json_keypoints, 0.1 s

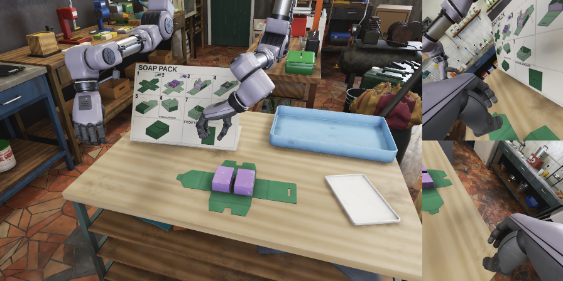R 607 -190 1019, -22 -14 -97, 81 53 -26, 28, tips 15 26 125, 22 68 125, 5 68 125, -13 69 122, -33 70 110. L 433 98 994, 7 -14 -99, -5 99 -14, 27, tips 15 -26 124, 22 -68 125, 5 -68 126, -13 -69 122, -33 -70 110. Base. Camera 1162 425 1467, -77 -36 -53, -41 91 -1
{"right": {"points": [633.2, -173.3, 1135.0, 587.7, -202.5, 1025.3, 626.1, -177.2, 1013.0], "thumb": [14.7, 25.7, 124.6], "index": [22.4, 68.4, 125.4], "middle": [5.0, 68.2, 125.0], "ring": [-12.7, 68.9, 121.8], "little": [-32.9, 69.9, 109.6]}, "left": {"points": [424.1, 114.1, 1112.5, 431.5, 120.9, 990.6, 433.9, 74.2, 997.3], "thumb": [15.3, -26.0, 124.1], "index": [22.4, -68.3, 125.2], "middle": [5.0, -68.1, 125.6], "ring": [-12.7, -68.6, 122.0], "little": [-32.8, -69.6, 109.5]}, "base": [0.0, 0.0, 0.000]}

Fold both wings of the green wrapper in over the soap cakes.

{"right": {"points": [633.6, -172.9, 1135.6, 588.1, -202.1, 1025.9, 626.7, -176.6, 1013.5], "thumb": [14.8, 25.4, 124.7], "index": [22.3, 68.6, 125.5], "middle": [5.0, 68.0, 125.1], "ring": [-13.2, 68.8, 121.8], "little": [-32.7, 69.8, 109.6]}, "left": {"points": [424.4, 114.3, 1112.7, 431.8, 121.5, 990.7, 434.2, 74.3, 997.5], "thumb": [15.3, -25.7, 124.1], "index": [22.3, -68.5, 125.2], "middle": [5.0, -68.9, 124.9], "ring": [-13.1, -68.5, 122.1], "little": [-32.9, -69.9, 109.5]}, "base": [2.5, -12.9, 0.093]}
